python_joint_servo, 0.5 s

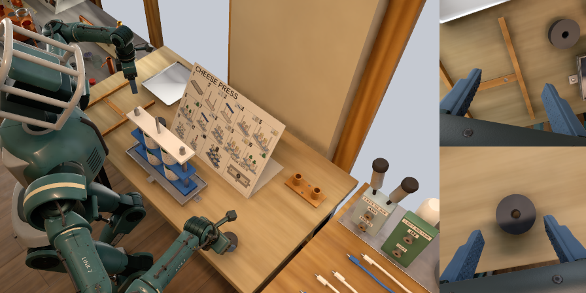R joints 93 76 -105 119 79 -53 16, 451 -291 61, 38 23 -90, 50 -87 -2, 75. L joints 122 96 -106 136 99 -102 41, 276 360 159, 1 -1 -100, -1 -100 1, 75. Torso joints 312. Base. Camera 305 -825 1213, 16 60 -78, 97 -25 0
right.servo_j([1.628, 1.328, -1.841, 2.070, 1.371, -0.928, 0.277])
right.gripper.move(0.075)
left.servo_j([2.132, 1.676, -1.854, 2.373, 1.728, -1.786, 0.715])
left.gripper.move(0.075)
torso.move(0.312)
base.move(0.000, 0.000, 0.000)

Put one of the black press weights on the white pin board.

left.servo_j([2.071, 1.781, -1.874, 2.323, 1.630, -1.779, 0.566])
